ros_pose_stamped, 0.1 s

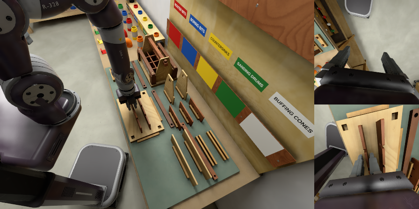R 239 -339 76, 0 0 -100, 50 -87 0, 20. L 376 173 301, 0 0 -100, 0 100 0, 94. Base. Camera -134 -513 679, 55 7 -83, 13 -99 0
right_pose: {position: {x: 0.2393, y: -0.3388, z: 0.0756}, orientation: {x: 0.966, y: 0.260, z: 0.000, w: 0.001}}
right_gripper: {position: 0.0198}
left_pose: {position: {x: 0.3757, y: 0.1729, z: 0.3006}, orientation: {x: 0.000, y: -1.000, z: 0.000, w: 0.001}}
left_gripper: {position: 0.0940}
base: {forward: 0.0000, left: 0.0000, turn_left: 0.000}

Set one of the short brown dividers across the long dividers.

right_pose: {position: {x: 0.2398, y: -0.3424, z: 0.0998}, orientation: {x: 0.966, y: 0.260, z: 0.001, w: 0.001}}
left_pose: {position: {x: 0.3754, y: 0.1730, z: 0.3006}, orientation: {x: 0.000, y: -1.000, z: 0.000, w: 0.000}}
base: {forward: 0.0001, left: 0.0000, turn_left: 0.000}
